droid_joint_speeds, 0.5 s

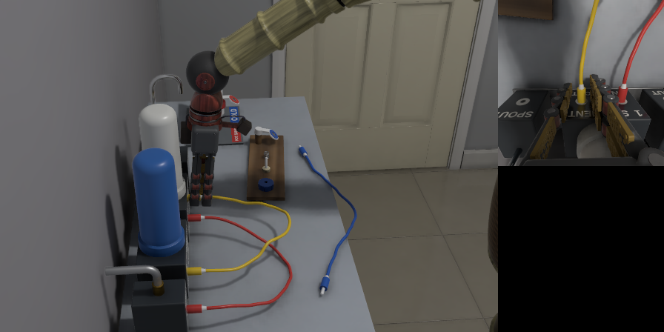R joints 30 57 15 55 1 48 -10, 730 -400 913, 9 -4 -99, 36 93 0, 30. Torso joints 317. Camera 1125 622 1717, -37 -74 -56, -89 45 -1

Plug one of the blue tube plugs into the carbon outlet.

[-0.02, -0.34, 0.06, 0.27, 0.03, 0.01, -0.21, 0.77, 0.000]
